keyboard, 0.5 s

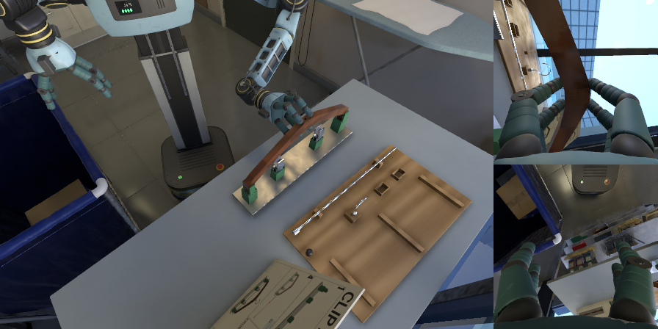R -424 408 497, 0 100 0, 96 0 27, 112, tips 19 -66 131, 19 66 131, -19 66 131, -19 -66 131. L 127 505 469, 64 -14 -76, -10 -99 10, 29, tips 19 23 130, 19 -23 130, -19 -23 130, -19 23 130. Base. Camera 682, -3 83 56, 100 4 0

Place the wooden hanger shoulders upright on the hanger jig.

R> d13 f1 s1 q8 j1 x21 thumb 0 12 0 index 0 -12 0 middle 0 -12 0 ring 0 12 0 L> a3 f2 w2 x3 thumb 0 25 9 index -1 -41 24 middle -1 -39 23 ring -1 38 20
